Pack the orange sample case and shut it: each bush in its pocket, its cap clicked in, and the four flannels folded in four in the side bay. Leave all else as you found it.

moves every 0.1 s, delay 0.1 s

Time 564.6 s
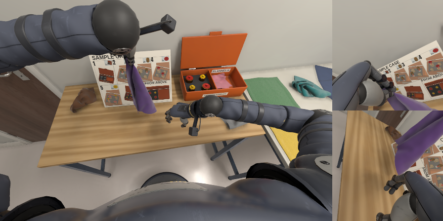C558 R514637320499600500411499545050t515515624i524579626m506579625r490540566l479539560e614586292 L472568342492598519538521410000t515457624i524454624m507449627r490458556l478459551e405538302 E492558

hold
hold
L500499500
hold
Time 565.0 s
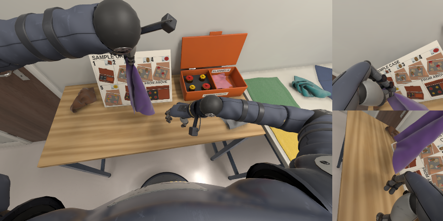C558 R514637320500600500411499545050t515515624i524579626m506579625r490540566l479539560e614586292 L472569342492598519538521410000t515457624i524454624m507449627r490458556l478459551e406538302 E492558

hold
hold
hold
hold
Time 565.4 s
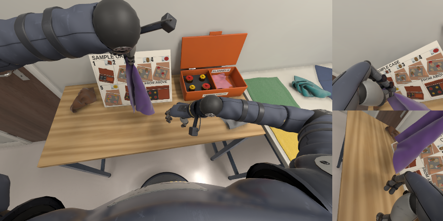C558 R514637320500600500411499545050t515515624i524579626m506579625r490540566l479539560e614586292 L472568342492598519538521410000t515457624i524454624m507449627r490458556l478459551e406538302 E492558

hold
hold
hold
hold
